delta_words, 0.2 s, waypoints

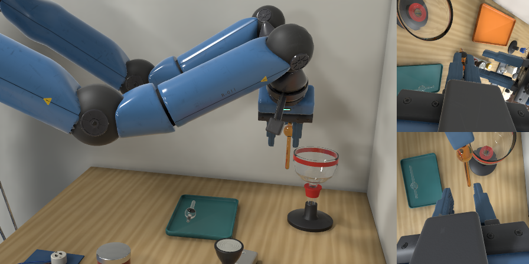R 168 286 902, 11 84 54, 99 -2 -17, 35. L 192 265 982, 17 80 -58, -11 -56 -82, 7. Camera 512, 1 29 96, 100 -2 0

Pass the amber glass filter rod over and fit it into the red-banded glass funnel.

R left 1 up 7 near 5 tipaway 0 L right 20 up 24 away 8 tipaway 11 cw 2 tipright 1 close 7
